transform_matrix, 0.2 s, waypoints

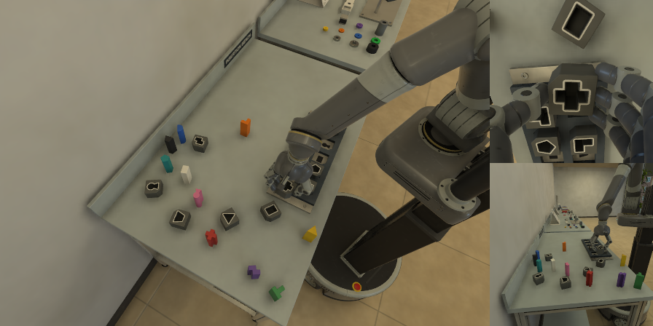R 281 380 109, 0 1 -100, 96 27 0, 48, tips 0 -36 175, 30 35 178, 0 35 178, -30 34 178. Base. Camera 65 776 927, 39 -35 -85, -63 -78 3
matrix: -0.270 0.963 -0.001 0.281 0.963 0.270 0.007 0.380 0.007 0.001 -1.000 0.109; gripper: 0.048; thumb: 0.000 -0.036 0.175; index: 0.030 0.035 0.178; middle: 0.000 0.035 0.178; ring: -0.030 0.034 0.178
base: 0.000 0.000 0.000

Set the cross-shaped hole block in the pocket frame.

matrix: -0.353 0.936 -0.003 0.310 0.936 0.353 -0.005 0.339 -0.003 -0.005 -1.000 0.107; gripper: 0.034; thumb: 0.000 -0.019 0.171; index: 0.030 0.025 0.176; middle: 0.000 0.024 0.176; ring: -0.030 0.025 0.176
